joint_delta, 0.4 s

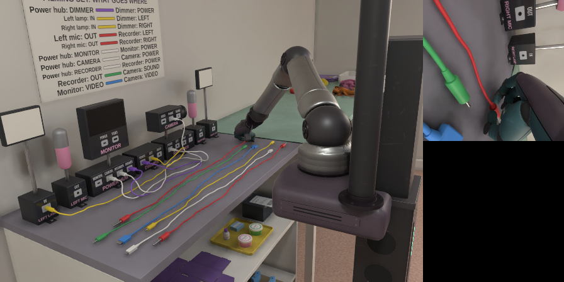R joints 56 67 16 65 3 -2 -75, 574 -545 1, 3 -63 -78, 100 3 1, 3, tips 18 33 105, 19 58 107, 6 43 73, -10 40 65, -21 39 58. Torso joints 622. Base. Camera -188 905 519, 53 -80 -30, -84 -54 -5

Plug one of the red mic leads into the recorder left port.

R498483495507503510504497t501512494i502487494m500500496r500500496l500501496 B500500500
